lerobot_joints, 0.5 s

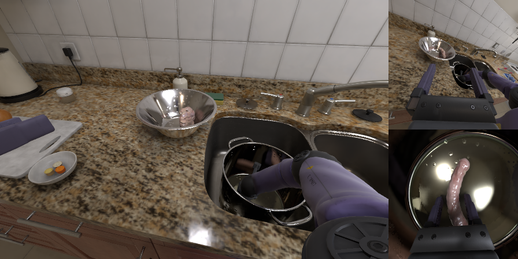R joints 52 60 -110 67 -142 29 114, 293 -423 677, 23 -35 -91, -84 -55 0, 42. L joints 69 61 -38 141 76 -37 -137, 326 27 1189, 50 -86 -10, -81 -50 30, 68. Torso joints 356. Head -34 38. Camera 115 -49 1291, 65 -44 -62, -56 -83 0
{"right_j1.pos": 52.2, "right_j2.pos": 59.6, "right_j3.pos": -110.5, "right_j4.pos": 66.8, "right_j5.pos": -141.8, "right_j6.pos": 29.4, "right_j7.pos": 114.3, "right_grip.pos": 62, "left_j1.pos": 69.0, "left_j2.pos": 61.4, "left_j3.pos": -38.0, "left_j4.pos": 140.5, "left_j5.pos": 75.9, "left_j6.pos": -37.0, "left_j7.pos": -136.6, "left_grip.pos": 100, "t1.pos": 356.2, "pan.pos": -33.9, "tilt.pos": 38.0}

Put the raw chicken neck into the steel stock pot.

{"right_j1.pos": 62.8, "right_j2.pos": 75.5, "right_j3.pos": -107.8, "right_j4.pos": 89.8, "right_j5.pos": -138.6, "right_j6.pos": 42.1, "right_j7.pos": 105.7, "right_grip.pos": 84, "left_j1.pos": 69.0, "left_j2.pos": 61.4, "left_j3.pos": -38.0, "left_j4.pos": 140.5, "left_j5.pos": 75.9, "left_j6.pos": -37.0, "left_j7.pos": -136.5, "left_grip.pos": 100, "t1.pos": 356.3, "pan.pos": -33.9, "tilt.pos": 38.0}
